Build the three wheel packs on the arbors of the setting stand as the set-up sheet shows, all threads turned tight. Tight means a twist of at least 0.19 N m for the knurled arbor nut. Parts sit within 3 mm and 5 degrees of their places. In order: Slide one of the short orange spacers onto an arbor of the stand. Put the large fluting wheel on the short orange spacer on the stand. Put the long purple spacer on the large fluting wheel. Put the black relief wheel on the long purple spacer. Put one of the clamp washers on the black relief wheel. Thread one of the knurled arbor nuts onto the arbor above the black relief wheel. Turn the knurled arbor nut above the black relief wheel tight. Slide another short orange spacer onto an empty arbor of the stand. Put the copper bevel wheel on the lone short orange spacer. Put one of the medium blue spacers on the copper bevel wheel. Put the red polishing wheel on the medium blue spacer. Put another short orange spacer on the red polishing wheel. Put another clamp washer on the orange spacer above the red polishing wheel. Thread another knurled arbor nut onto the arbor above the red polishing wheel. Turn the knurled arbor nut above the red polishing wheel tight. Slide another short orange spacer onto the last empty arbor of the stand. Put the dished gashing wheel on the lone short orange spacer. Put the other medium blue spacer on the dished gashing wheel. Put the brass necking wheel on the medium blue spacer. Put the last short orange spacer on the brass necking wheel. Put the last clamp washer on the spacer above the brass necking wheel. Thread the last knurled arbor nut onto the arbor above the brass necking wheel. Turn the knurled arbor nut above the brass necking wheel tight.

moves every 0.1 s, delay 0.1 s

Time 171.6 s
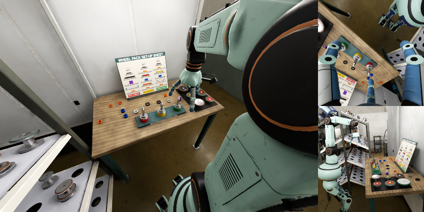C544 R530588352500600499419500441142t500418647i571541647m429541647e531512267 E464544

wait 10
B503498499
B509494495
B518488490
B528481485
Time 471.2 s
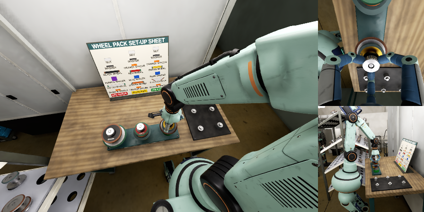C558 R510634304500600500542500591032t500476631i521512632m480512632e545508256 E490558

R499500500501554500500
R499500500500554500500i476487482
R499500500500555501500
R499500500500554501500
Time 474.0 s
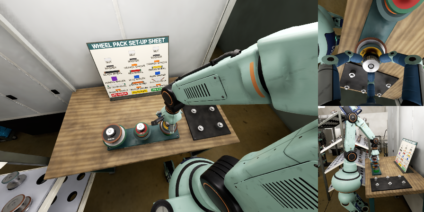C558 R510634304500600501482499598043t500470632i526515633m475515632e545508256 E490558

R500500500500446500500
R500500500501446499500
R500500500501446499500
R500500500500446499500
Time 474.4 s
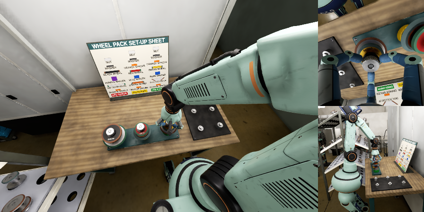C558 R510634304500600501415499553043t500470632i526515633m475515632e545508256 E490558

R500500500500446499500
R500500500500447500500
R500500500500446500500
R500500500501446499500
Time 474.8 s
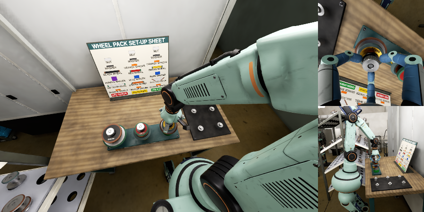C558 R510634304500600500403500474043t500470632i526515633m475515632e545508256 E490558

R500500500501446499500
R500500500500447500500
R500500500500445500500
R500500500501445499500
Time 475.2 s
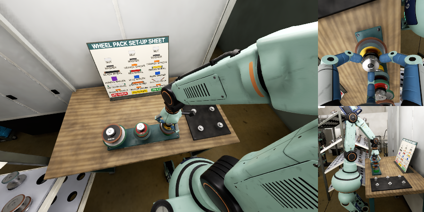C558 R510634304500600500453500412043t500470632i526515633m475515632e545508256 E490558

R500500500501446499500
R500500500500450500500
R500500500500469500500
R500500500500489500500
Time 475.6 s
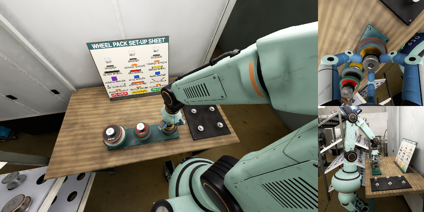C558 R510634304500600500531500405043t500470632i526515633m475515632e545508256 E490558

hold
hold
Rt500503500i496498500m504498500
hold
Rt500506500i496498500m504497500
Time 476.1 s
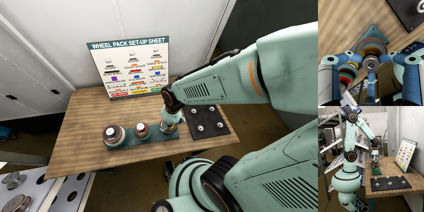C558 R510634304500600500541500409042t500471632i525514633m476515632e545508256 E490558

Rt500504501i496498500m504497501
Rt500501501i500500499m501499501
Rt500505497i490494495m509495495
Rt500512492i481489487m518490486
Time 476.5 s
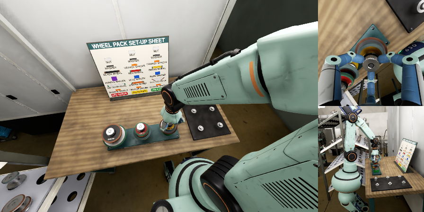C558 R510634304500600500540500409035t500474633i523513633m479512633e545508256 E490558

Rt500515491i478487484m520488484
R500500500500503500500
R500500500500522500500t500514491m520488485
R500500500500541500500t500515491m520488484
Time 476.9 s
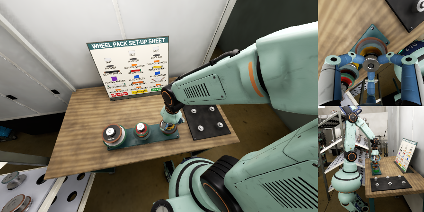C558 R510634304500600500534500406032t500476632i521512632m480512632e545508256 E490558

R500500500500549501500t500516490i477487483m522488483
R500500500499551501500i477486482m522487482
R500500499499550501500
R500500499500551500500
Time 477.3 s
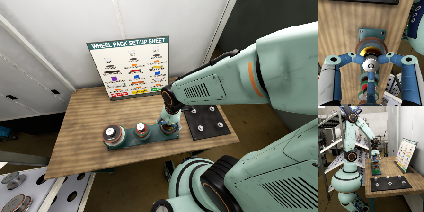C558 R510634304500600500462500408032t500476632i521512632m480512632e545508256 E490558

R500500499500551500500
R500500499499551501500
R500500499499551502500
R500500499500551501500
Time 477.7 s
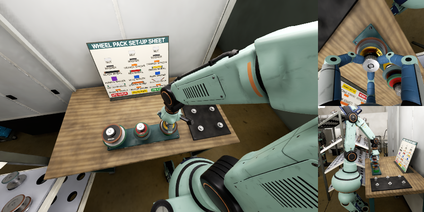C558 R510634304500600500408500461032t500476632i521512632m480511632e545508256 E490558

R500500499500552501500
R500500499500551501500
R500500499500551501500
R500500499500551501500
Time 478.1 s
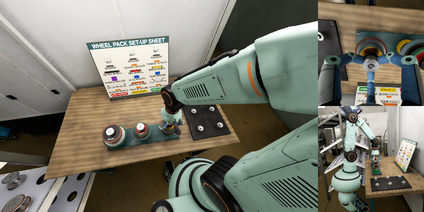C558 R510634304500600500407500537032t500476631i521513632m480511632e545508256 E490558

R499500499500551501500
R499500499500551501500
R499500499500551501500
R499500499500552501500
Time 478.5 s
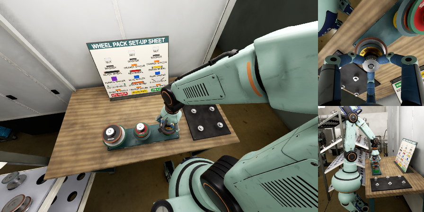C558 R510634304500600500460500592032t500476631i521513632m480512632e545508256 E490558

R499500499500550501500
R499500499500550501500
R499500499500551500500
R499500500500551500500
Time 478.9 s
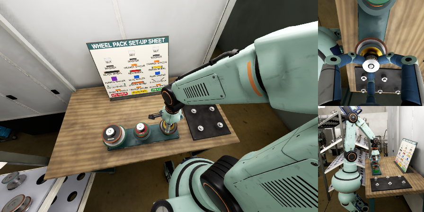C558 R510634304500600500535500594032t500476631i521513632m480512632e545508256 E490558

R499500500501551501500
R499500500501551501500t500516490i478485482m523488482
R499500500500551500500
R499500500500551500500
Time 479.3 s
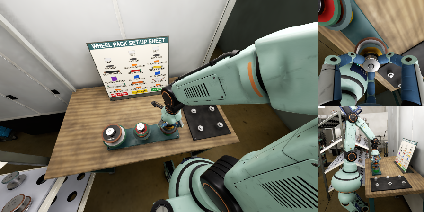C558 R510634304500600500591500541032t500476632i521512632m480512632e545508256 E490558

R499500500500551501500
R499500500500550501500
R499500500500550500500
R500500500500547500500
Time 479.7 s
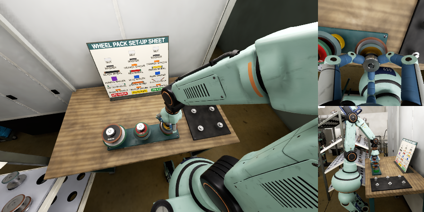C558 R510634304500600500594500466032t500476632i521512632m481512632e545508256 E490558

R500500500500529500500
R500499500500511500500
hold
hold
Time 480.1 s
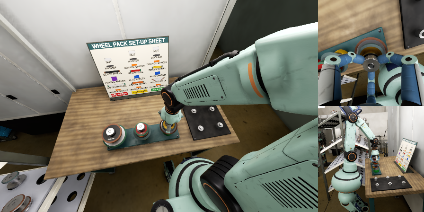C558 R510634304500600501575501434032t500476632i521512632m481512632e545508256 E490558

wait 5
R500499500500499500500t500509495i487492492m512493492
R500499500500498500500t500499500i499500500m501500500
R500499500500496500500t500498500i502501500m498501500
R500499500500492500500t500496500i503502500m497502500
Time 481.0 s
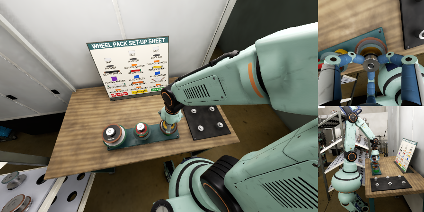C558 R510634304500600501577501436032t500475632i521512632m480512632e545508256 E490558

R500499500500476500500t500496500i503501500m497502500
R500500500500459500500m498502500
R500500500500451499500t500499500i502501500m498501500
R500500500500450499500m498501500
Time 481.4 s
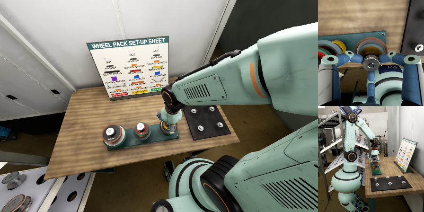C558 R510634304500600501594501467041t500470632i525514633m477514632e545508256 E490558

R500500500500449500500
R500500500500450500500
R500500500501450500500t500500501
R500500500501450499500
